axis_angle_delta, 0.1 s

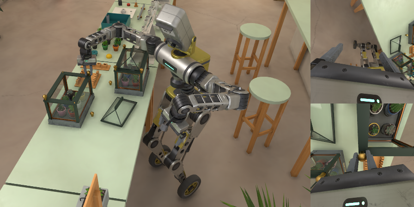R 392 -440 205, 0 0 -100, 85 -53 0, 23. L 419 375 382, 0 -26 -97, 0 -97 26, 110. Base. Camera 1031 1019 1315, -48 -58 -66, -79 61 4

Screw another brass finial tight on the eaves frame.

right position: 0.0 0.0 0.0; rotation: 0.00 0.00 -1.00 25.8; gripper: 1.5
left position: 0.0 0.0 0.0
base: 0.0 0.0 0.0
